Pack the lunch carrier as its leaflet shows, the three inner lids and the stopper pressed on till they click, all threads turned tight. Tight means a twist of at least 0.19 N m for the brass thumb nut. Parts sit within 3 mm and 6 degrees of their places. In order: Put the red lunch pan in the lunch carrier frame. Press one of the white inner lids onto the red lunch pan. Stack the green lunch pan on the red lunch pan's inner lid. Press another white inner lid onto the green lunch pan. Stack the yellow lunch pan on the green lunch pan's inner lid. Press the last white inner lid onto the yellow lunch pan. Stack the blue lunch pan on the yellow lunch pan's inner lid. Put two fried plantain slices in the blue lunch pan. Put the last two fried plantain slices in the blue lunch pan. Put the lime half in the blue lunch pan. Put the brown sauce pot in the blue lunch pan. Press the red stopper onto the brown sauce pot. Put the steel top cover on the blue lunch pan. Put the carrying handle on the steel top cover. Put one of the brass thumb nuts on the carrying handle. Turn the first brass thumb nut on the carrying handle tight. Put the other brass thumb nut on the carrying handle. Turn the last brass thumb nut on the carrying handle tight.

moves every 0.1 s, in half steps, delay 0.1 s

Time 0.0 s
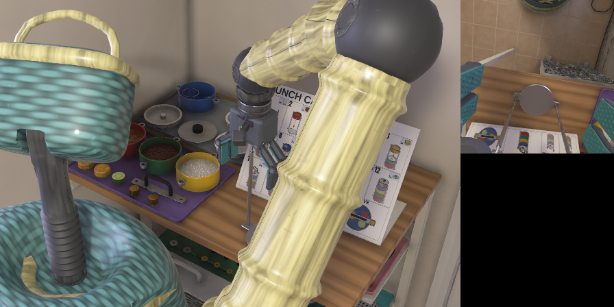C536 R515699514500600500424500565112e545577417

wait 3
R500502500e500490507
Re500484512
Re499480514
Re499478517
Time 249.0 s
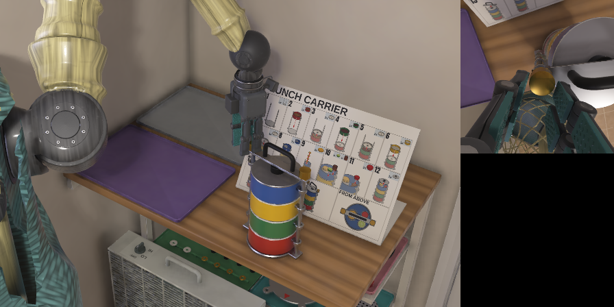C536 R514713558500600500546500411031e436564575

R495500515500576500500e450544541
R495500519500604500500e442560551
R499500517500606500500e447560548
R502500515500604500500e456556543
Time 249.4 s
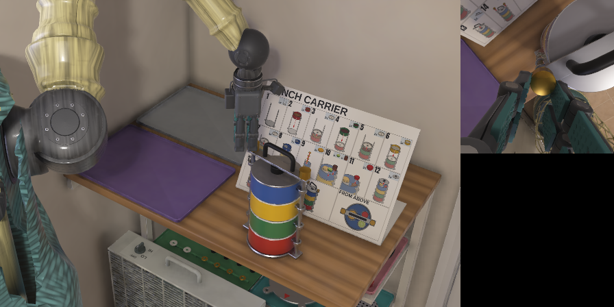C536 R513713561500600500496500400025e430569580

R507500515500604500500
R510500513500604500500
R511502510500604500500
R513502506500606500500
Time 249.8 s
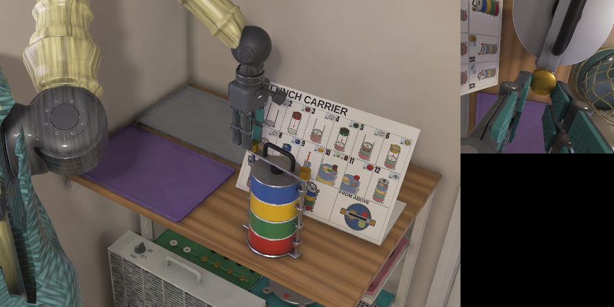C536 R515713565500600500428500431025e422581589

R515502505500608500500
R516502500500608500500
R517502497500608500500
R515502493502606499500
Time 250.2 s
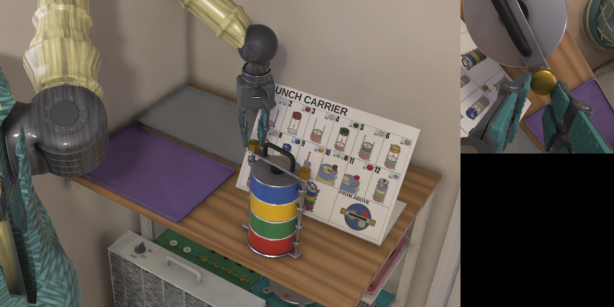C536 R518712566500600499400500502025e419591595

R509502492502574499500
R501502495500532500500
hold
hold
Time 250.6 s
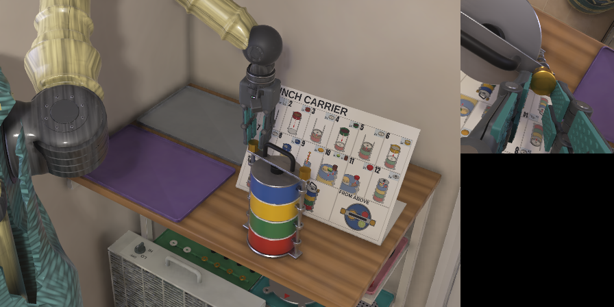C536 R520712565500600500410500544025e419597597

R489502497500456500506
R481502500500412500500e500466481
R480500498500396500500e503458477
R482498497499394498500e502456476
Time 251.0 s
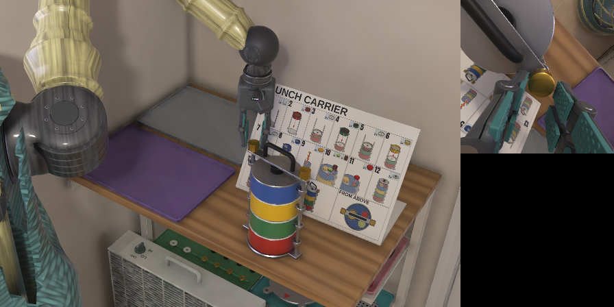C536 R518713565500600500400500493031e419591594

R482498497499394498500
R484498493500396500500
R486498488500398500500
R491498485500398500500
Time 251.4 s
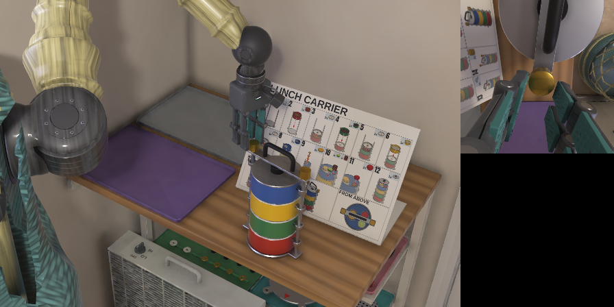C536 R515713564500600500427500431031e421584590

R493498485499398498500e529450466
R493498485499398498500
R497498483500398500500
R502498480500396500500
